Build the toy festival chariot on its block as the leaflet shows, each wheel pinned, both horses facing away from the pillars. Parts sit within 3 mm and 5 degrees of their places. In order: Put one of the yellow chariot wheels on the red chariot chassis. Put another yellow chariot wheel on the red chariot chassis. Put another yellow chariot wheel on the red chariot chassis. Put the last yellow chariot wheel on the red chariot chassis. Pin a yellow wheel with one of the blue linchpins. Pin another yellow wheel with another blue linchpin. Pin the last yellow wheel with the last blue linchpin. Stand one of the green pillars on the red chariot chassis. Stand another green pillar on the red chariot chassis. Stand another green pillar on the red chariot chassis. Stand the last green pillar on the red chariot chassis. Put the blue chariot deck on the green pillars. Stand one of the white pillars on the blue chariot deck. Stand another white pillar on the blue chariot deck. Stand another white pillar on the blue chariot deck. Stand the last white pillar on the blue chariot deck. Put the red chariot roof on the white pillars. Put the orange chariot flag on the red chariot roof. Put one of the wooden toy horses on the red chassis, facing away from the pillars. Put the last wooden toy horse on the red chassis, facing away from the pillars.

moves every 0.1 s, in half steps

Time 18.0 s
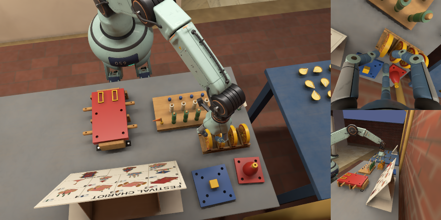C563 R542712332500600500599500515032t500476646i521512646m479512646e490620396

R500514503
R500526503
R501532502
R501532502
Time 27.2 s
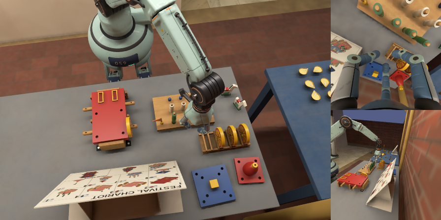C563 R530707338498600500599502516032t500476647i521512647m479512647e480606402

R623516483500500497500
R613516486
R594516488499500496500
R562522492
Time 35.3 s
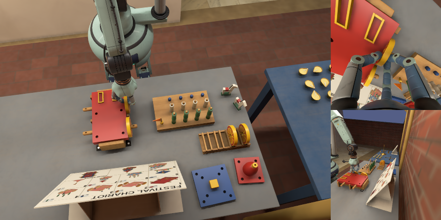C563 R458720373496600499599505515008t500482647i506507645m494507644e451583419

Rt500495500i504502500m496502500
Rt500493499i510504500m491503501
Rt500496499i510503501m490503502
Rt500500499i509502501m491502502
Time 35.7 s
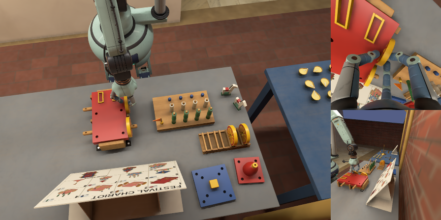C563 R458720373496600499599505515024t500475646i514511645m486510645e451584419

Rt500502500i505501501
Ri503500501m497501501
hold
hold
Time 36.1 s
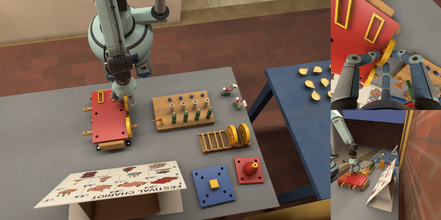C563 R458720373496600499599505515029t500477646i519511646m481512646e451584419

R500480500t500499500i502501500m498501500
R500456500
R503432500
R510420497m499500500
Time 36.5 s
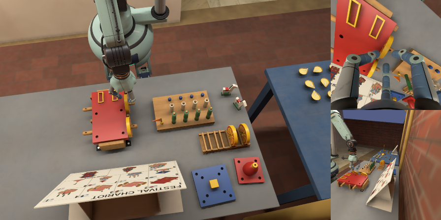C563 R459709372496600498599505515032t500476646i521512646m480513646e450580427

R534432489
R561456481499500498500
R588484470
R606504467498500497500
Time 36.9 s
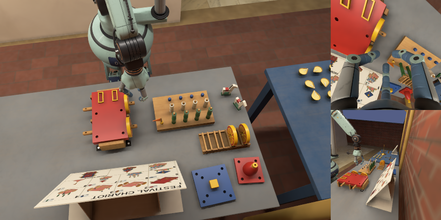C563 R471701369496600498599504515032t500476646i521512646m479512646e451579430

R614512465495500496500
R616512464
R617512462496498495500
R616512464495498496500
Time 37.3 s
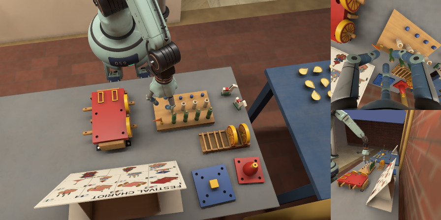C563 R500703360498600494599503515032t500476646i521512646m479512646e462584421

R617512465495500496500
R617514465496500495500
R617514462495500496500
R615512462495500496500
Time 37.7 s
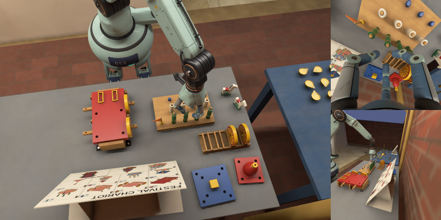C563 R525706352499600491599503515033t500476646i521512646m479512646e475594413

R617512462495500496500
R616514464495498496500
R617514465495498496500
R616512464495500496500
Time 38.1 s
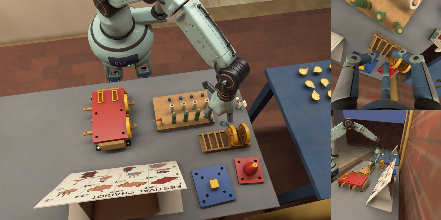C563 R551708344500599489599502515033t500476646i521512646m479512646e490608406

R601512467496500495500
R583516474496500495500
R554522481
R525528490
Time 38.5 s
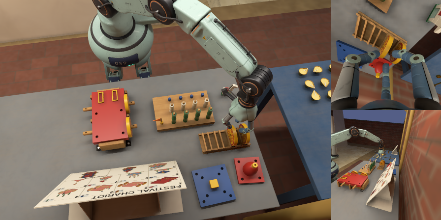C563 R566712340501599487599501515033t500476646i521512646m479512646e502624403

R509520495
hold
hold
hold
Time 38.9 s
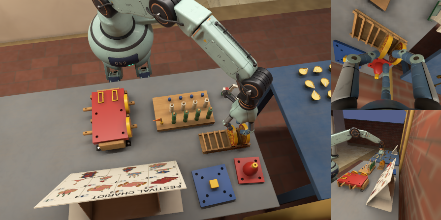C563 R567714339502599487599500515033t500476646i521512646m479512646e502626402

R500516497
R501532494497500500500
R501538494
R499532496
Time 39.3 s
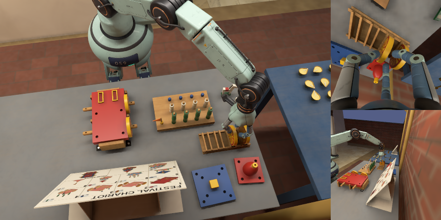C563 R567719338502599486599500515033t500476646i521512646m479512646e503628402

R500520497
hold
hold
Rt500505500i496498500m504498500
hold
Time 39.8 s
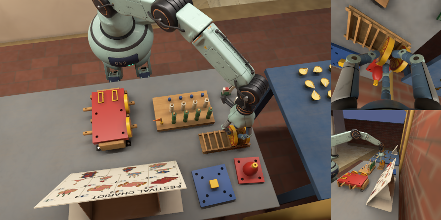C563 R567722338502599486599500515032t500476646i521512646m479512646e504630401

Ri496498500m504498500
Rt500505500i496498500m504497500
Rt500505500i496498500m504497500
Rt500502500i496498500m504497500
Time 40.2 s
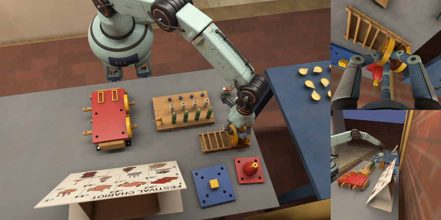C563 R567722338502599486599500515021t500482647i516510647m484510647e504630401

Rt500499500i500499500m505497500
Ri501500500m505496500
Rm505496500
Rt500506498i495497498m505496497
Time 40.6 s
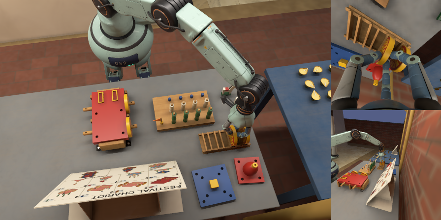C563 R567722338502599486599500515019t500480647i516510647m488508648e504630401

Rt500515494i484491492m513491491
Rt500522488i476486484m521486483
Rt500523487i479486485m521484483
Rt500524487i486486489m517484486
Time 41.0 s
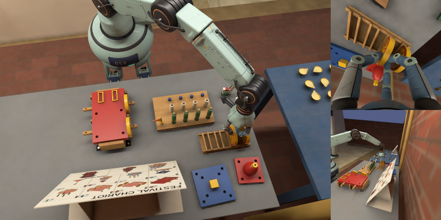C563 R567722338502599486599500515007t500483646i506507643m495507644e504630401

Rt500522488i483486487
Rm516484486
Rm515483486
R500496500
R500480500
R500458500m514483487
R498428501
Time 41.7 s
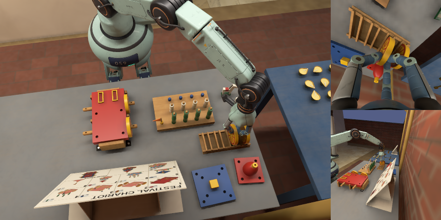C563 R567717338502599485599500515007t500483646i505507643m494507644e503628402

R494408502
R469414506503498500500m514482487
R442428510
R411450513503500500500
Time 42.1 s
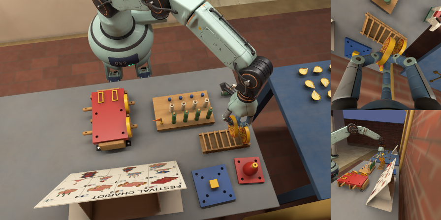C563 R561699339502599486599500516007t500483647i505507643m494506644e496615405

R391468519t501523487m513481487
R382478520504500502500
R380480522
R382480520504500502500
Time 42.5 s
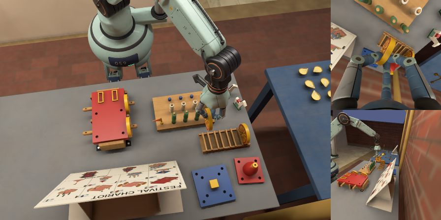C563 R539694343503599488599499516007t500482647i505507643m494506644e480597411

R380480522504502502500
R382480520504502502500t501524487m512481488
R382480520504500502500
R382480520505500504500
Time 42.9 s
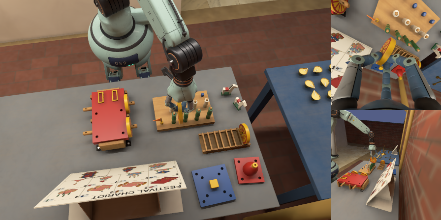C563 R513689347502599490599499515007t500482647i504507643m493506644e465586419

R379480520505500504500
R381480519504500502500t501524486i485487487m512481487
R382480520504500502500
R382480520504500502500t501524486m512481488
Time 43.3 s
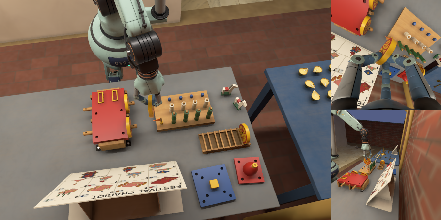C563 R483685353502600493599499516007t500482647i503507642m492505645e453580428

R383480519504500502500t501524486
R382480518504500502500t501524486
R381480519t501524486
R382478518502500503500t501525486
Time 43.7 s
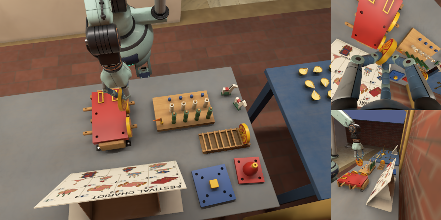C563 R457680357502600495599499516007t500482647i502507642m491504645e447576437

R381478519505500504500t501525486
R382480518t501525486
R382480518502500503500t501525486
R382480518504500502500t501525486
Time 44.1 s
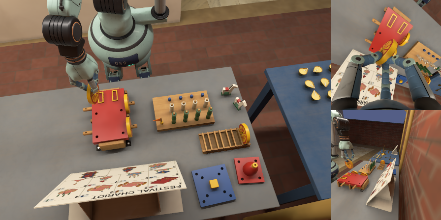C563 R434676361502600497599499516007t500482647i501507641m491504645e444575441

R388486516505500504500t502525486
R406510512t502525486
R432540510t502525486
R462574504t502525486
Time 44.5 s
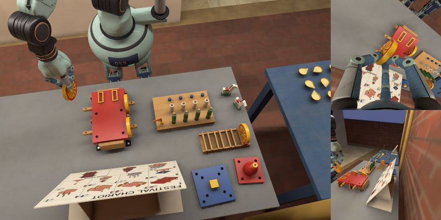C563 R411678365501600499599499516007t500482647i501507641m491504645e441576438

R484604499t502525486i489487489
R496616498t502525485
R500620500t502525485
R500610500t502525485m514483488
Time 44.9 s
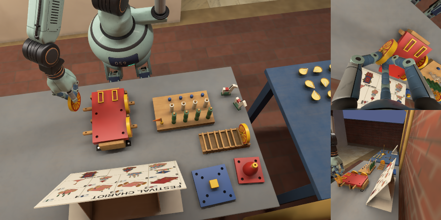C563 R409702365500600500599500516007t500482647i501507641m491504645e435581425

R500598500t502525485
R502570499t502525485
R502546499t502525485
R500522500t502525485
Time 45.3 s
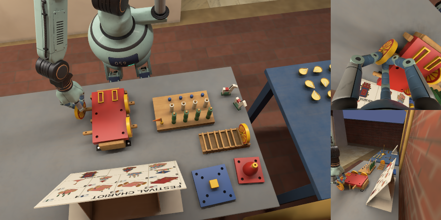C563 R409719365500600499599500516007t500482647i500507641m490504646e432587414

Rt502525485
Rt502525485
Rt502525485
Rt502525485m514483488
R500500500500492500500t502525485
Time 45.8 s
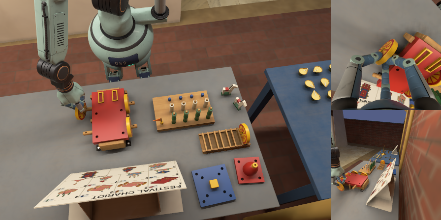C563 R409720365500600499599500516007t500482647i500507641m490504646e431587414

R500500500500486503500t502525485
R498500501500482503500t502525485
R498500501500480503500t502525485
R498500501500482503500t502525485
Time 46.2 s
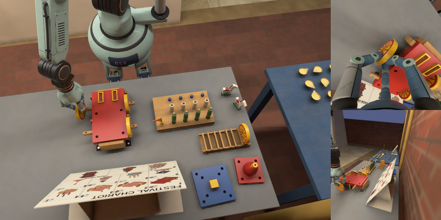C563 R409720365498600499596502528007t500482647i500507641m490504646e432587414

R498500501498482501500t502525485
R498500501498482501500t502525485
R498500501500484503500t502525485
Rt502525485
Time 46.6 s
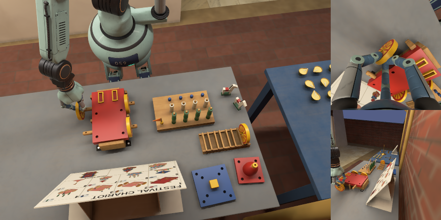C563 R408720366497600498592503539007t500482647i500507641m490504646e432587414

Rt502525485
Rt502525485m513483489
Rt502525485
Rt502525485
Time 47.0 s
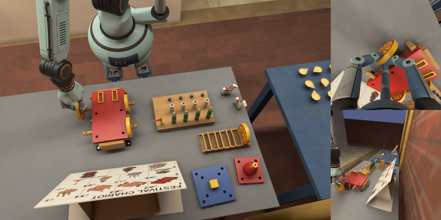C563 R408720366497600498591504541007t500482647i500507641m490504646e432587414

R508500501500498500500t502525485
R515498503t502525485
R524498504t502525485
R531500504t502525485
